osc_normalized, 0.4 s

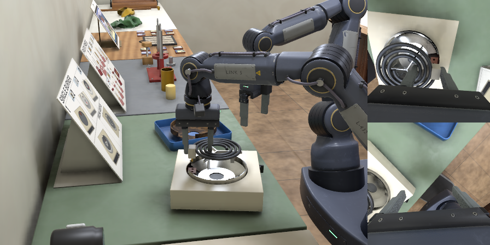R 285 -258 145, 0 0 -100, -77 -64 0, 110. L 493 -122 125, 0 0 -100, 96 -28 0, 51. Base. Camera 750 928 653, -19 -90 -39, -98 21 -2

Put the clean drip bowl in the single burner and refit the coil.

[0.000, 0.000, 0.000, 0.000, 0.000, 0.000, -1.00, 0.004, 0.005, -0.046, 0.000, 0.000, 0.000, 0.25, 0.000, 0.000, 0.000]
